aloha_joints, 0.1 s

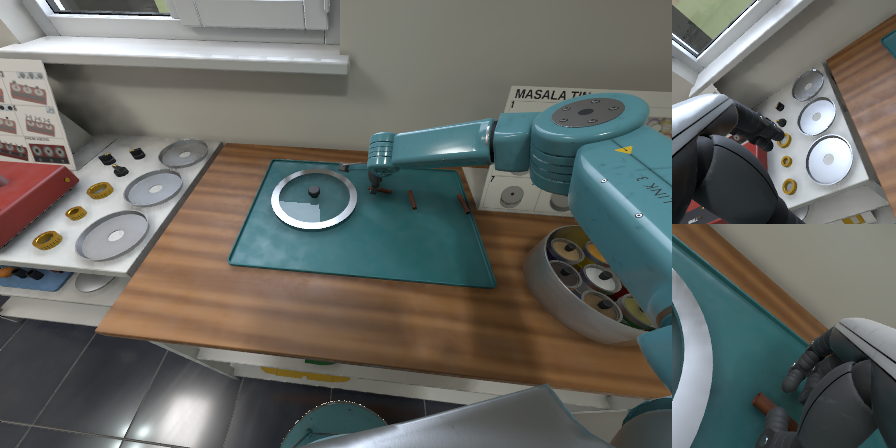R joints 100 27 -117 75 52 -59 95, 670 -232 18, 5 -3 -100, 90 -43 6, 8, tips 17 31 106, 18 64 108, 6 43 74. L joints 35 105 18 112 106 -89 26, 387 416 398, 0 0 -100, -100 0 0, 96, tips 15 12 123, 21 -106 124, 4 -106 125. Torso joints 245. Base. Head -11 50. Camera 169 -15 494, 62 -13 -77, -20 -98 0
[0.603, 1.838, 0.316, 1.960, 1.843, -1.546, 0.457, 1.00, 0.015, 0.012, 0.123, 0.021, -0.106, 0.124, 0.004, -0.106, 0.125, 1.746, 0.473, -2.044, 1.301, 0.901, -1.025, 1.650, 0.08, 0.017, 0.031, 0.106, 0.018, 0.064, 0.108, 0.006, 0.043, 0.074, 0.245, 0.000, 0.000, 0.000, -0.199, 0.881]

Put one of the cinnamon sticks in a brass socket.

[0.604, 1.837, 0.316, 1.960, 1.843, -1.547, 0.457, 1.00, 0.015, 0.012, 0.123, 0.021, -0.106, 0.124, 0.004, -0.106, 0.125, 1.715, 0.430, -2.068, 1.247, 0.891, -0.994, 1.677, 0.09, 0.017, 0.030, 0.106, 0.017, 0.064, 0.108, 0.006, 0.043, 0.074, 0.245, 0.000, 0.000, 0.000, -0.199, 0.881]
